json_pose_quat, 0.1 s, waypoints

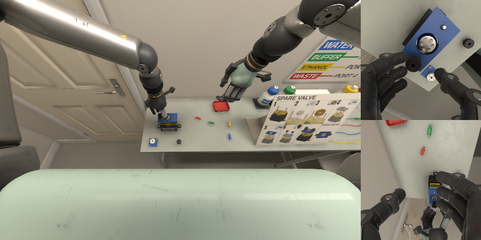R 467 -176 314, 20 24 -95, -98 3 -19, 44, tips 0 -32 145, 23 30 146, 0 30 146, -23 30 146. L 452 100 164, 0 0 -100, -81 -59 0, 39, tips 0 29 145, 23 -27 147, 0 -28 147, -23 -27 146. Base. Head 0 60. Camera 122 -1 679, 50 0 -87, 0 -100 0
{"right": {"position": [0.467, -0.176, 0.314], "rotation": [0.155, -0.697, 0.700, 0.016], "gripper": 0.044, "thumb": [0.000, -0.032, 0.145], "index": [0.023, 0.030, 0.146], "middle": [0.000, 0.030, 0.146], "ring": [-0.023, 0.030, 0.146]}, "left": {"position": [0.452, 0.100, 0.164], "rotation": [0.001, -0.891, 0.453, 0.002], "gripper": 0.039, "thumb": [0.000, 0.029, 0.145], "index": [0.023, -0.027, 0.147], "middle": [0.000, -0.028, 0.147], "ring": [-0.023, -0.027, 0.146]}, "base": [0.000, 0.000, 0.000], "head": [0.000, 1.049]}

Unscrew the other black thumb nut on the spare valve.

{"right": {"position": [0.467, -0.177, 0.314], "rotation": [0.158, -0.699, 0.697, 0.014], "gripper": 0.045, "index": [0.023, 0.031, 0.147], "middle": [0.000, 0.031, 0.147], "ring": [-0.023, 0.031, 0.147]}, "left": {"position": [0.462, 0.110, 0.149], "rotation": [0.000, -0.827, 0.563, 0.003], "gripper": 0.032, "thumb": [0.000, 0.024, 0.144], "index": [0.023, -0.023, 0.147], "middle": [0.000, -0.024, 0.147], "ring": [-0.023, -0.024, 0.146]}, "base": [0.000, 0.001, 0.000], "head": [-0.002, 1.046]}
